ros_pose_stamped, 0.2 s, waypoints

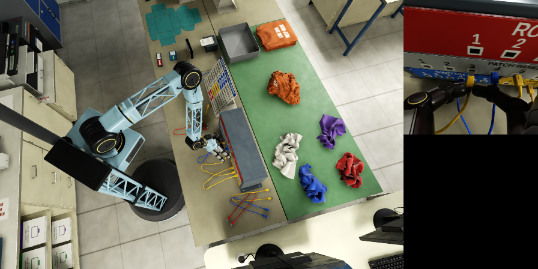R 478 -439 117, 50 -49 -72, -69 -73 1, 6, tips 0 -17 159, 30 126 156, 0 12 160, -30 124 157. Camera -26 -639 1659, 30 22 -93, 48 -88 -5
pose: {position: {x: 0.4778, y: -0.4385, z: 0.1173}, orientation: {x: 0.861, y: -0.341, z: 0.349, w: 0.144}}
gripper: {position: 0.0059}
thumb: {thumb_x: 0.0000, thumb_y: -0.0174, thumb_z: 0.1591}
index: {index_x: 0.0303, index_y: 0.1255, index_z: 0.1560}
middle: {middle_x: 0.0000, middle_y: 0.0119, middle_z: 0.1598}
ring: {ring_x: -0.0303, ring_y: 0.1243, ring_z: 0.1573}

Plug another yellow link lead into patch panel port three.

pose: {position: {x: 0.4801, y: -0.4415, z: 0.1171}, orientation: {x: 0.861, y: -0.340, z: 0.348, w: 0.144}}
gripper: {position: 0.0000}
thumb: {thumb_x: 0.0000, thumb_y: -0.0063, thumb_z: 0.1521}
index: {index_x: 0.0303, index_y: 0.1257, index_z: 0.1558}
middle: {middle_x: 0.0000, middle_y: -0.0031, middle_z: 0.1508}
ring: {ring_x: -0.0303, ring_y: 0.1276, ring_z: 0.1540}
